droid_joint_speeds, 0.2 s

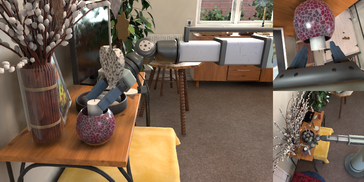R joints -7 91 110 110 39 -48 -49, 897 213 125, 61 55 -57, -67 74 0, 65. Camera 723 825 377, 9 -94 -34, -100 -9 -1

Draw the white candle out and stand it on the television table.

[-0.03, -0.04, 0.015, 0.015, 0.00, 0.05, 0.00, 0.31]
